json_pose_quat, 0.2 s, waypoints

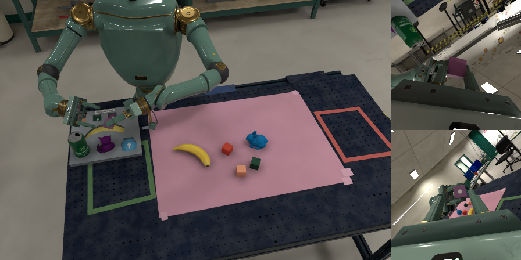R 620 -54 257, 37 91 19, 77 -19 -60, 59. L 642 10 249, 52 -83 -19, 64 24 73, 35. Base. Camera 1405 399 1170, -63 -6 -77, -9 100 -1
{"right": {"position": [0.620, -0.054, 0.257], "rotation": [0.616, -0.614, -0.163, -0.466], "gripper": 0.059}, "left": {"position": [0.642, 0.010, 0.249], "rotation": [0.635, 0.613, 0.467, -0.056], "gripper": 0.035}, "base": [0.000, 0.000, 0.000]}

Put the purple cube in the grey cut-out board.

{"right": {"position": [0.620, -0.054, 0.256]}, "left": {"position": [0.645, 0.006, 0.249], "rotation": [0.637, 0.605, 0.473, -0.059], "gripper": 0.024}}
